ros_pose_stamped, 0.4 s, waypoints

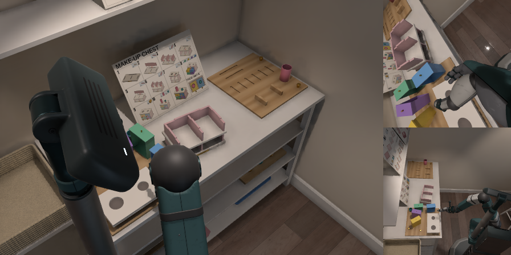R 197 537 938, -19 92 -33, 55 -18 -82, 56, tips 15 11 124, 21 82 126, 4 82 125. Base. Camera -53 -198 1980, 31 61 -73, 89 -46 0
pose: {position: {x: 0.1968, y: 0.5368, z: 0.9382}, orientation: {x: -0.764, y: -0.290, z: -0.091, w: 0.570}}
gripper: {position: 0.0564}
thumb: {thumb_x: 0.0147, thumb_y: 0.0110, thumb_z: 0.1241}
index: {index_x: 0.0212, index_y: 0.0824, index_z: 0.1255}
middle: {middle_x: 0.0042, middle_y: 0.0825, middle_z: 0.1252}
base: {forward: 0.0000, left: 0.0000, turn_left: 0.000}

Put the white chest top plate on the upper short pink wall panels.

pose: {position: {x: 0.1334, y: 0.4640, z: 0.8542}, orientation: {x: -0.806, y: -0.138, z: -0.041, w: 0.574}}
gripper: {position: 0.0565}
thumb: {thumb_x: 0.0148, thumb_y: 0.0110, thumb_z: 0.1241}
index: {index_x: 0.0212, index_y: 0.0826, index_z: 0.1255}
middle: {middle_x: 0.0042, middle_y: 0.0825, middle_z: 0.1251}
